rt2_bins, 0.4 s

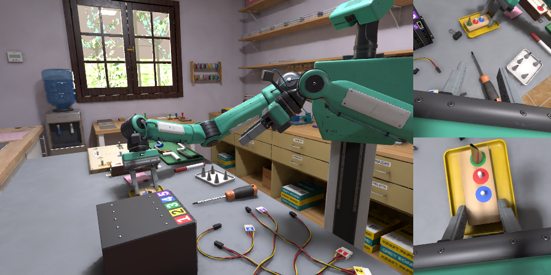R 632 -576 20, 29 42 -86, 80 -60 -2, 49. L 563 -279 197, 20 -74 -64, -96 -26 1, 50. Camera 1181 -60 347, -86 -47 -22, -47 88 -2

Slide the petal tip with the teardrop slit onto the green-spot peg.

0 128 127 129 129 129 128 107 128 128 128 128 128 128 139
